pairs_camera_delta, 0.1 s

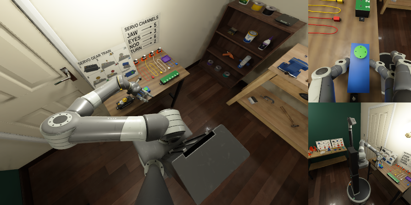R -99 -98 920, 46 11 88, 59 70 -40, 49, tips 0 -38 175, 30 96 176, 0 35 177, -30 96 176. Base. Camera 820, 0 -45 -89

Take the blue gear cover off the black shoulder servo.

position x=+0 y=+5 z=+11 rotation rx=+0.1 ry=-0.2 rz=-0.1 grip=-14 thumb thumb_x=+0 thumb_y=+24 thumb_z=-7 index index_x=+0 index_y=+0 index_z=+0 middle middle_x=+0 middle_y=-35 middle_z=-12 ring ring_x=+0 ring_y=+0 ring_z=+0 | base forward=+0 left=+0 turn_left=+0.0
